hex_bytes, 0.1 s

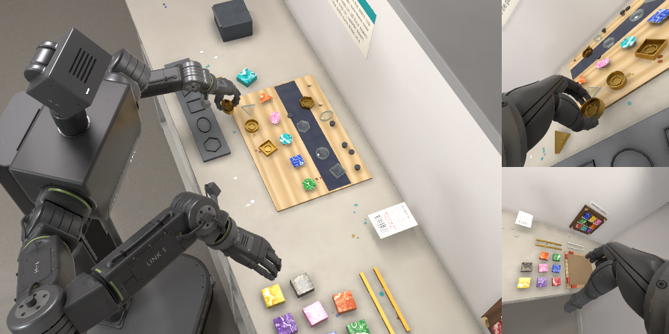R -16 1082 454, 0 100 0, 97 0 -24, 81, tips 13 -10 103, 18 89 104, 3 90 105, -11 90 102, -24 88 86. L -97 1462 1131, 0 100 0, -90 1 -44, 31, tips 13 -17 105, 20 -61 105, 5 -61 106, -8 -34 48, -18 -34 44. Base. Camera 1531, -1 85 52, 100 2 0

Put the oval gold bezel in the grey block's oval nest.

7FE7FB7FE80080080000080080080080080080080080080080080080080080080080B8B481480780B845CB9800800800800800800800800800800800800800800800800800800
